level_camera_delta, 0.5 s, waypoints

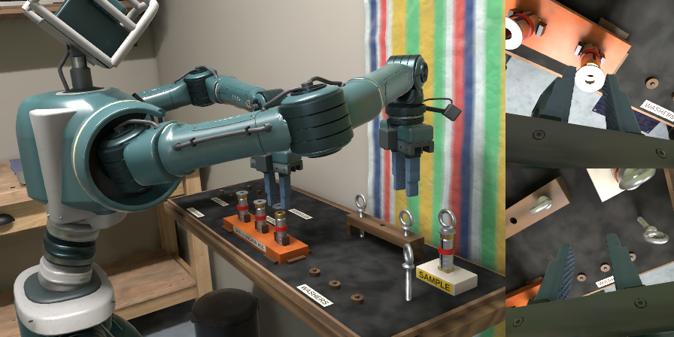R 261 296 908, 0 100 0, 23 0 -97, 34. L 28 352 1044, 1 100 0, 68 0 -73, 29. Base. Camera 484, -2 25 97, 100 8 0

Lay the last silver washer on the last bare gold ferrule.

R500499500500500501500 L500513499500499500497 B500500500
